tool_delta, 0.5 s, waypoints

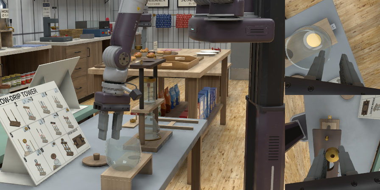R -15 125 1724, -1 100 1, -100 -1 8, 29. L -99 346 1258, -11 99 -8, -79 -13 -60, 34. Base. Camera 527, 0 18 98, 100 1 0

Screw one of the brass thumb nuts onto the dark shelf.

R521487528501501495492 L500500500 B500500500
